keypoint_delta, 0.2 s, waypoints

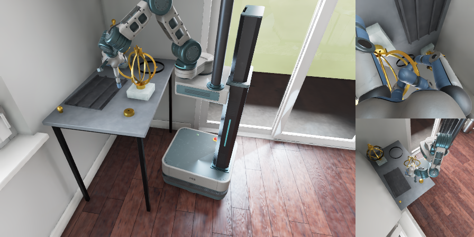R -325 491 1084, -16 70 70, -20 -72 67, 84, tips 0 -126 136, 15 0 157, 0 -23 99, -16 0 157. Base. Camera 1457, 1 62 78, 100 -2 0

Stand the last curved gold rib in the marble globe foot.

R502500501500501499499501499i487500493m500500501r513500494
